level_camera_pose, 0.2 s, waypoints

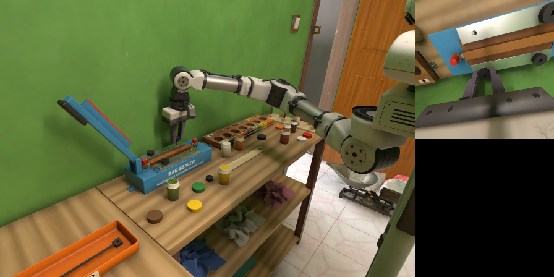R -100 397 857, -9 99 10, -67 2 -74, 25. Base. Camera 495, 2 42 91, 100 -4 0
R475599464491599510433502426025 B500500500

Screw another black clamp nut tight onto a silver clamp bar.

R475600464491599510433502426014
